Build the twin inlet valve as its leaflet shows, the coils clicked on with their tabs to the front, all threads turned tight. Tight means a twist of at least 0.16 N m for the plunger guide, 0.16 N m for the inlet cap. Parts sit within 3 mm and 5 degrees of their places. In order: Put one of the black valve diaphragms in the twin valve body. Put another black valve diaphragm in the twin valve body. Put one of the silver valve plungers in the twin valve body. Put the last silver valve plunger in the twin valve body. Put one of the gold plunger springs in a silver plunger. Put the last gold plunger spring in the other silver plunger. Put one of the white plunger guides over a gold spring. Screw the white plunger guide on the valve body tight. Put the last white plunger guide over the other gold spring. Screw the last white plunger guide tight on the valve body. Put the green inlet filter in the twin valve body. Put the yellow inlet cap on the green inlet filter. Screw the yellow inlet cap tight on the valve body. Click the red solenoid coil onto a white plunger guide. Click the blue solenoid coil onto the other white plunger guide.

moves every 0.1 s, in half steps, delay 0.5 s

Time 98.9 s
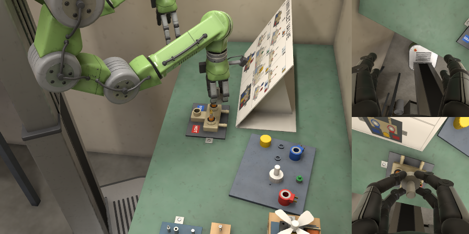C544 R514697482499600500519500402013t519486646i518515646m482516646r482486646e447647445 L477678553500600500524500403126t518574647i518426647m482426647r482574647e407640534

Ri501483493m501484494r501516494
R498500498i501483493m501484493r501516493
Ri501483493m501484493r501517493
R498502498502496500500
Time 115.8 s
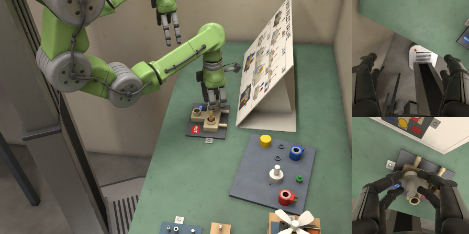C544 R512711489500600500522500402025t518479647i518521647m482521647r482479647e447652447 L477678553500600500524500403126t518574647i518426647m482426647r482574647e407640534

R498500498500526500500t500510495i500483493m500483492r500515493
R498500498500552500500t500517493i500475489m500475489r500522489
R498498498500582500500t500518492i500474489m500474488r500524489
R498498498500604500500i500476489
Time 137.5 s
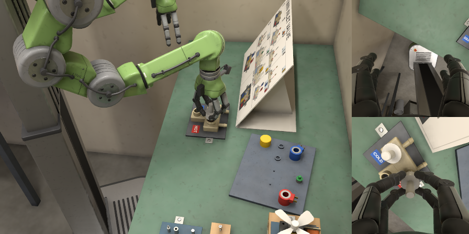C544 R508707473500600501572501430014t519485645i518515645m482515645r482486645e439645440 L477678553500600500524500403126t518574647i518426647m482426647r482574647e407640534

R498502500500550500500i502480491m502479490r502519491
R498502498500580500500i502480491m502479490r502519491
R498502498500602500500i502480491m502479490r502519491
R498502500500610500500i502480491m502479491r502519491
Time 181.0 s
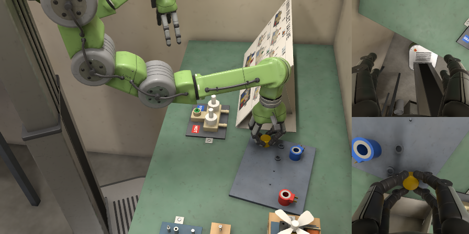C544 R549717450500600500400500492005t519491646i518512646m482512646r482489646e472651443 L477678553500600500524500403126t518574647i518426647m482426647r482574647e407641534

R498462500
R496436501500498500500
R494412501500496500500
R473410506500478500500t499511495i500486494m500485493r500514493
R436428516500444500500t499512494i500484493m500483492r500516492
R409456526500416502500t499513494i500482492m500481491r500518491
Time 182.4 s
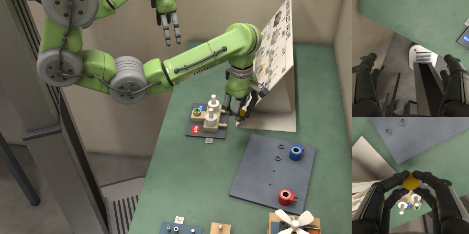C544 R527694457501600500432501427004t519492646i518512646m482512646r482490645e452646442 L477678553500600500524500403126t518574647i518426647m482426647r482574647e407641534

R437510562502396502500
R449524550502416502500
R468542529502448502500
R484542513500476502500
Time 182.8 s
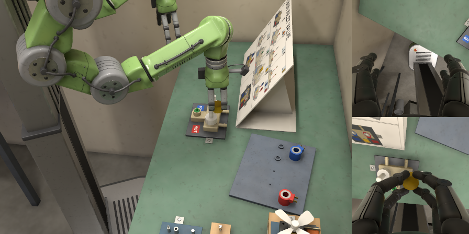C544 R510694471501600500514499401004t519492646i518512646m482512646r482490645e439643441 L477678553500600500524500403126t518574647i518426647m482426647r482574647e407641534

R494522503
R498504500t499510495i500485493m500484493r500514494
R500498498502500500500t499508497i500488495m500487495r500511496
Rr500511495
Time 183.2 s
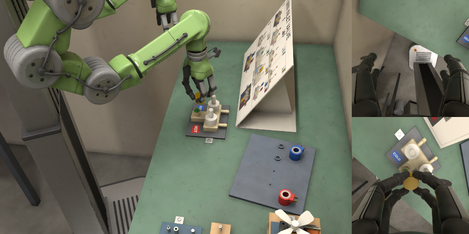C544 R498698483500600500573500431004t519492646i518512646m482512646r482490645e435643439 L477678553500600500524500403126t518574647i518426647m482426647r482574647e407641534

R498500500t499508496
R498502500500496500500t499509496
R498506500498490498500
R500510500497484496500
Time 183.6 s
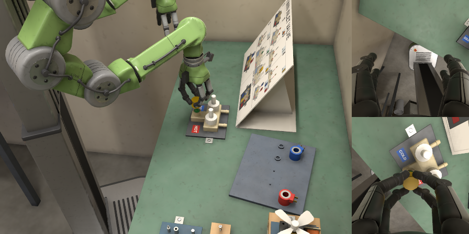C544 R497702484500600500577500436004t519492646i518512646m482512646r482490645e435643439 L477678553500600500524500403126t518574647i518426647m482426647r482574647e407641534

R498512500497480496500
R498516498498482498500
R498522498498488500500
R498524500
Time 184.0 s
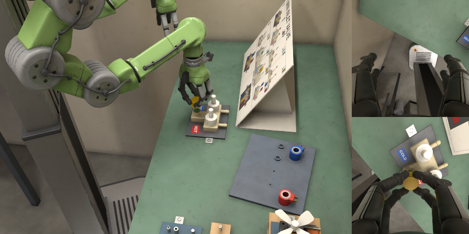C544 R497702484500600500578500438005t519491646i518512646m482512646r482489646e435644439 L477678553500600500524500403126t518574647i518426647m482426647r482574647e407641534

R498520500
R500512500502500498500
Ri500487495m500486494r500513495
Rt499510495i500486494m500485493r500514494
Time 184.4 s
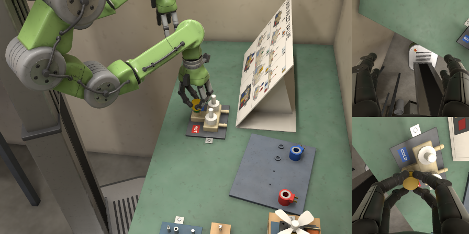C544 R497706483501600498586498448005t519491646i518512646m482512646r482489646e435644439 L477678553500600500524500403126t518574647i518426647m482426647r482574647e407641534

Rt499511494i500484493m500483492r500516493
Rt499513494i500482492m500481491r500518492
R498500500500514500500t499515493i500479490m500478490r500521490
R498500500500538500500t499515492i500478489m500477489r500522489
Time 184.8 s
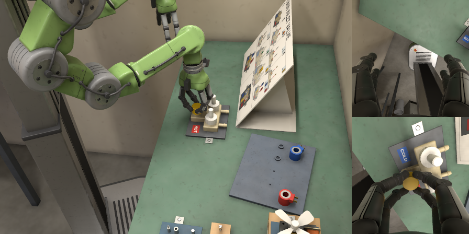C544 R497709484502600498586498449004t519491646i518512646m482512646r482489645e435645438 L477678553500600500524500403126t518574647i518426647m482426647r482574647e407641534

R500500500500566500500t499512494i500481491m500481491r500518491
R500500500500592500500t499510495i500484493m500483492r500515493
R500500500500606500500t499512494i500482491m500481491r500518491
R500500500500612500500t499513493i500479490m500478489r500520490
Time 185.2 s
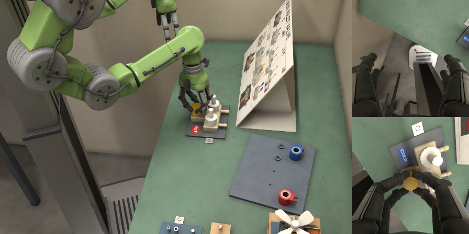C544 R497709484502600498584497446003t520492646i518511646m482511646r482490645e435646438 L477678553500600500524500403126t518574647i518426647m482426647r482574647e407641534

R500500500500612500500t498514493i500478489m500477489r500521489
R500500500500612500500
R500500498500612500500
R500500498500612500500
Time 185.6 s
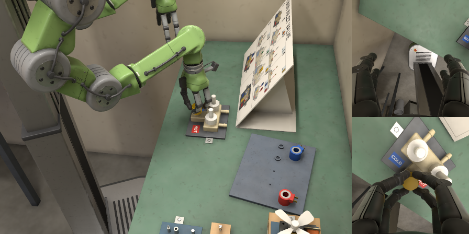C544 R497709484501600497547497412002t520493645i518511645m482512646r482490645e435647439 L477678553500600500524500403126t518574647i518426647m482426647r482574647e407641534

R500500498500612500500
R500500498500612500500
R500500498498612500500
R500500498498612500500
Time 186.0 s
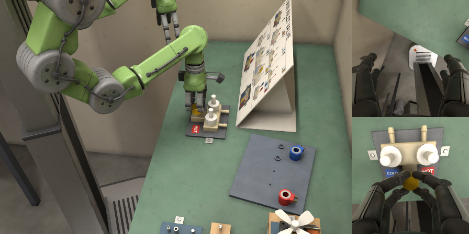C544 R498709484498600498467497406002t520493645i518511645m482511646r482490645e436650440 L477678553500600500524500403126t518574647i518426647m482426647r482574647e407641534

R498500498500612500500
R498500498500612500500
R498500498500612500500
R498500498498612500500
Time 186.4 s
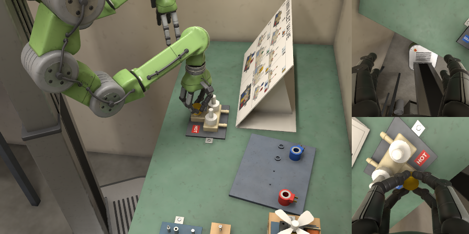C544 R498709484497600500408497460002t520493645i518511645m482511646r482490645e436653440 L477678553500600500524500403126t518574647i518426647m482426647r482574647e407641534

R498500498498612500500
R498500498500614500500
R498500498500614500500
R498500498500612502500
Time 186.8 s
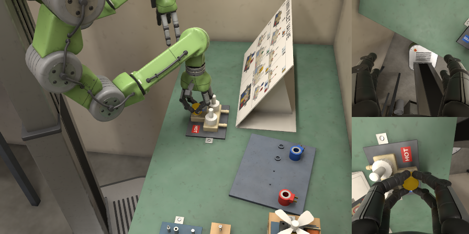C544 R498709483498600502409497540002t520493645i518511645m482511646r482490645e436656439 L477678553500600500524500403126t518574647i518426647m482426647r482574647e407641534

R498500498500612500500
R498500500500612500500
R498500500500612500500
R498500500500612500500
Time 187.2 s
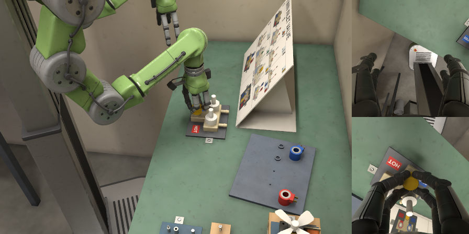C544 R498710483501600502479498598002t520493645i518511645m482511646r482490645e435660438 L477678553500600500524500403126t518574647i518426647m482426647r482574647e407641534

R498500500502604500500
R498500500502592500500
R498500500500566500500
R498500500500530500500
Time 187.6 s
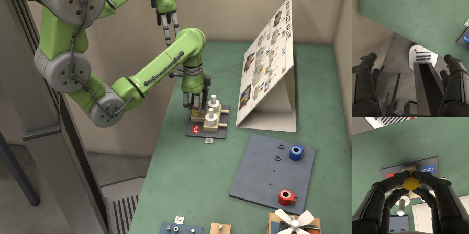C544 R497710483502600501557498582002t520493645i518511645m482511646r482490645e435662438 L477678553500600500524500403126t518574647i518426647m482426647r482574647e407641534

Rt499511494i500482491m500481491r500518491
Rt499509496i500485494m500485493r500514494
Rt499511495i500483492m500482492r500517492
R498500498500500500500t499509496i500485494m500485493r500515494
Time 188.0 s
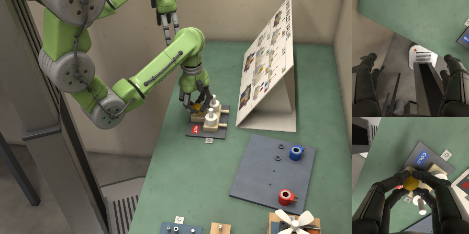C544 R497710483503600500594497534001t520493645i518511645m482511646r482490645e435663439 L477678553500600500524500403126t518574647i518426647m482426647r482574647e407641534

Rt499500498i500494497m500494497r500505497
Rt499490500i500505500m500505500r500494500
Rt499487501i500509501m500509501r500490501
Rt499488502i500510501m500509501r500490502
Rt499492501i500509501m500508501r500491501
R500498500500486500500t499498501i500503501m500503501r500497501
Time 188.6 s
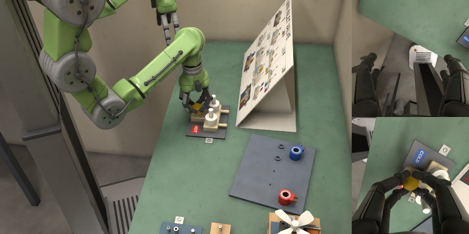C544 R497710483503600500596497527003t520493645i518511646m482511646r482490645e435663439 L477678553500600500524500403126t518574647i518426647m482426647r482574647e407641534

R500496500500460502500m500500501
R500496500500430502500t500502500i500498500m500499500r500502500
R500496500500404502500
R500496500498388502500
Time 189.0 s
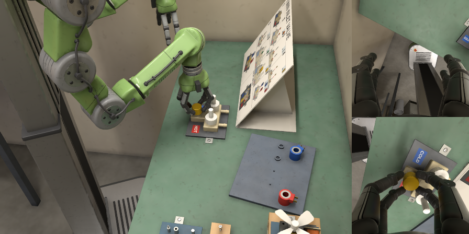C544 R497710483503600500596498527026t519479647i518521646m482520647r482480647e435663439 L477678553500600500524500403126t518574647i518426647m482426647r482574647e407641534

R500496500498382502500
R498498500498382500500
R498498498500382500500
R498500498500382500500
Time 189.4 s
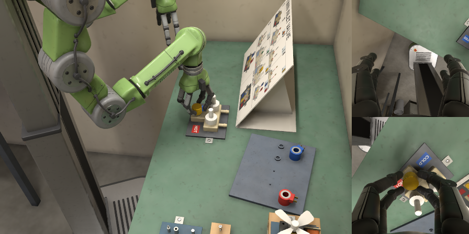C544 R497709484501600501573499568025t518480647i518521647m482520647r482480647e436662439 L477678553500600500524500403126t518574647i518426647m482426647r482574647e407641534

R500498500500382500500
R498498500500382500500
R500498500500382500500
R498500498500382500500
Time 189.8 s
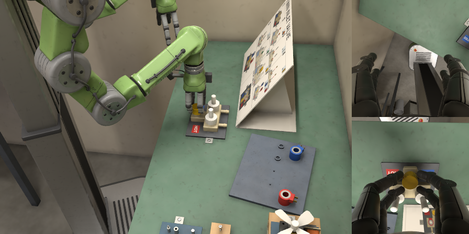C544 R497709483500600500495500600024t518480647i518520647m482520647r482480647e436660439 L477678553500600500524500403126t518574647i518426647m482426647r482574647e407641534

R498500498500382500500
R498500498500382500500
R500498500502382500500
R498498500502382500500
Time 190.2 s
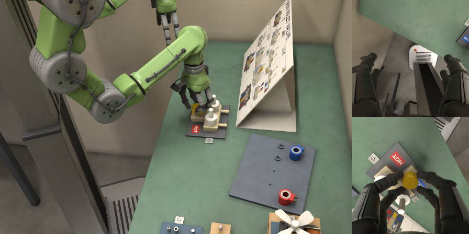C544 R498709484500600500420500560024t518480647i518520647m482520647r482480647e436658439 L477678553500600500524500403126t518574647i518426647m482426647r482574647e407641534

R498500498500382498500
R498500498500382498500
R498498500500382500500
R500498500500382500500
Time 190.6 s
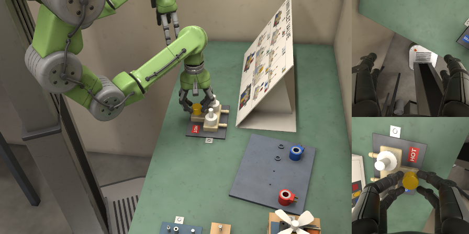C544 R497709483499600500401499489024t518480647i518520647m482520647r482480647e436656439 L477678553500600500524500403126t518574647i518426647m482426647r482574647e407641534

R500500500500382500500
R498500498500390500500
R498498498502404500500
R498500498502432500500
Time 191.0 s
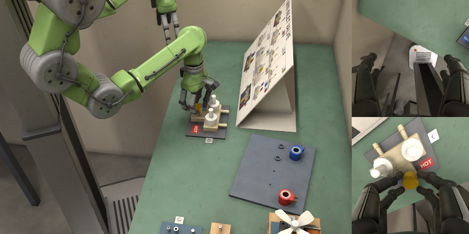C544 R497709483500600500454500411024t518480647i518520647m482520647r482480647e435653439 L477678553500600500524500403126t518574647i518426647m482426647r482574647e407641534

R500500500500468500500
hold
Re498482498
hold
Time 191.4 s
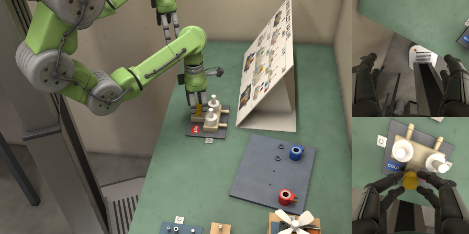C544 R497709483500600500532500405024t518480647i518520647m482520647r482480647e435650439 L477678553500600500524500403126t518574647i518426647m482426647r482574647e407641534

R498498498
hold
Rt500505500i500495500m500495500r500505500
hold
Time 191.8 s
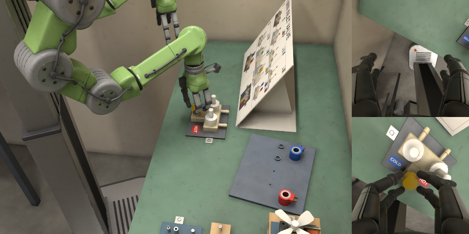C544 R498709484500600500545500411024t518480647i518520647m482520647r482480647e435649439 L477678553500600500524500403126t518574647i518426647m482426647r482574647e407641534

Rt500505500i500495500m500495500r500505500
Rt500505500i500495500m500494500r500505500
Rt500505500i500495500m500494500r500505500
Rt500500499i500495500m500497500r500501500
R498500498500514500500t500504498i500494497m500494497r500506497
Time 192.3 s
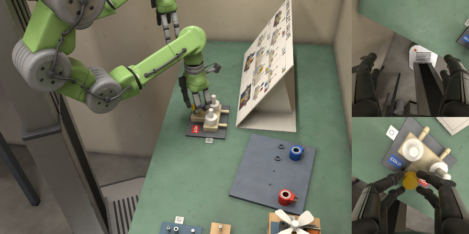C544 R497709483500600500545500411020t518482647i518518647m482519647r482482647e435649439 L477678553500600500524500403126t518574647i518426647m482426647r482574647e407641534

R498500498500540500500t500511495i500485493m500485493r500516493
R498500500500572500500t500517492i500477488m500477488r500524488
R498498500500598498500t500516493i500480490m500480490r500521490
R498498500500614498500i500479489m500480490r500521490
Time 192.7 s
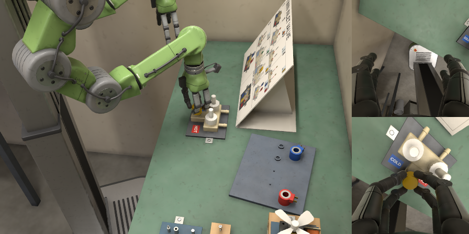C544 R497709484500600500545500411012t519487647i518514647m482514648r482486647e435649439 L477678553500600500524500403126t518574647i518426647m482426647r482574647e407641534

R500496500500620500500t499515493i500477488m500480490r500521489
R500496498500620500500i500478489
R500498500500620500500
R500498500500620500500
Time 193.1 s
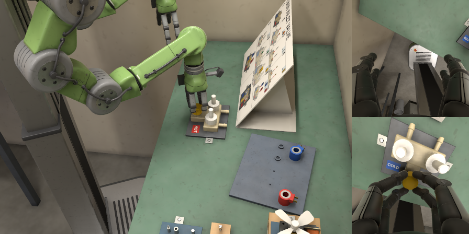C544 R497709483500600500498500400007t519489645i518511646m482510645r482489646e435651438 L477678553500600500524500403126t518574647i518426647m482426647r482574647e407641534

R500496498500620500500
R500496498500620500500
R500498498500620500500
R498498498500620500500
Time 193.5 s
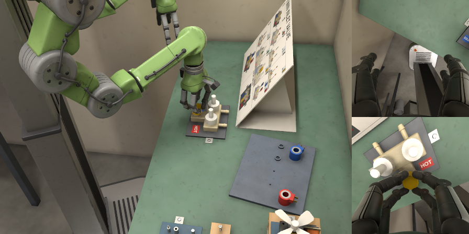C544 R497709483500600500429500430006t520490645i518511646m482510645r482489645e435653439 L477678553500600500524500403126t518574647i518426647m482426647r482574647e407641534

R498496498498620500500
R498496498498620500500
R498498498500620500500
R498498498500620500500
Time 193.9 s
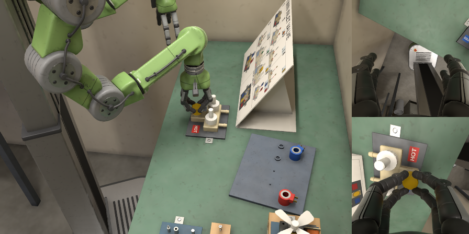C544 R497709484500600500401500510005t520490645i518511646m482510645r482490645e436656439 L477678553500600500524500403126t518574647i518426647m482426647r482574647e407641534

R498496498500620500500
R498496498500620500500
R498498498500620500500
R498496498500620500500
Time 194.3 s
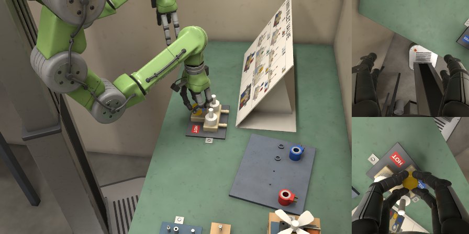C544 R498709484500600500445500583005t520490645i518511646m482510645r482489645e436659439 L477678553500600500524500403126t518574647i518426647m482426647r482574647e407641534

R498496498500620500500
R498496500500612500500
R498496500500598500500
R498496500500570500500
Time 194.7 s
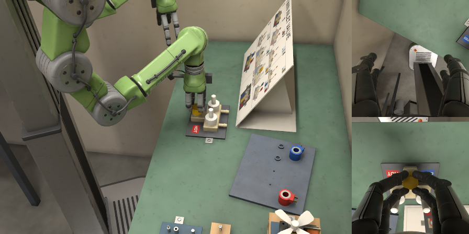C544 R498709483499600500529500596005t520490645i518511646m482510645r482490645e436661439 L477678553500600500524500403126t518574647i518426647m482426647r482574647e407641534

R498496500500532500500
hold
hold
hold
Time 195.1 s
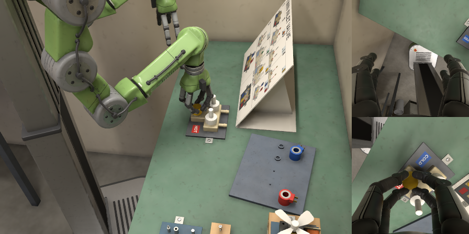C544 R498709483500600500591500542005t520490645i518511646m482510645r482489645e436663440 L477678553500600500524500403126t518574647i518426647m482426647r482574647e407641534

hold
hold
R498494500
hold
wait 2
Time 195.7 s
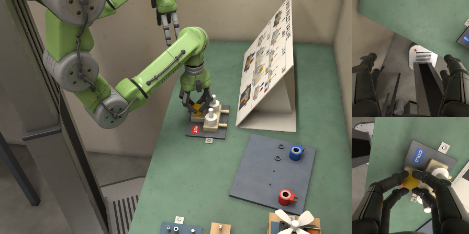C544 R498709483499600500598500521005t520490645i518511646m482510645r482489645e437664440 L477678553500600500524500403126t518574647i518426647m482426647r482574647e407641534

Rt499508496i500485493m500486493r500514493
Rt499498499i500498498m500499498r500501498
Rt499491501i500508501m500509501r500492501
Rt499491501i500509501m500510501r500491501
R496496499500496500500t499491501i500509501m500511502r500491501
R496500499500476500500t500496501i500505501m500506501
R498500498500450500500t500499500i500501500m500502500r500498500
R498500498500420500500t500501500m500499500r500501500
R498500498500400500500
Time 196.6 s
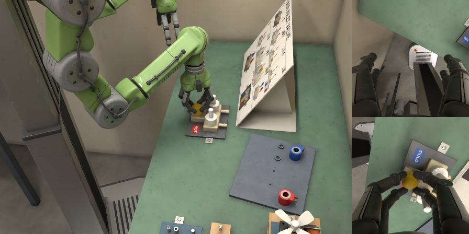C544 R498709484500600500598500521014t519485646i518515646m482514645r482485646e437664440 L477678553500600500524500403126t518574647i518426647m482426647r482574647e407641534

R500500500500390500500
R498500498500388498500
R498500498500388498500
R498498500500388500500
